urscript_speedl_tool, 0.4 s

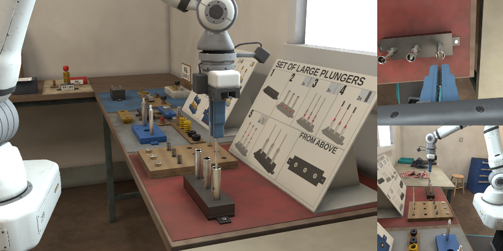R 52 223 789, 0 100 0, 29 0 -96, 4. Camera 392, 0 26 97, 100 2 0

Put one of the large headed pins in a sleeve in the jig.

speedl(in_tool([-0.002, 0.001, 0.010, 0.00, 0.00, 0.00]), a=5)
rq_move(254)
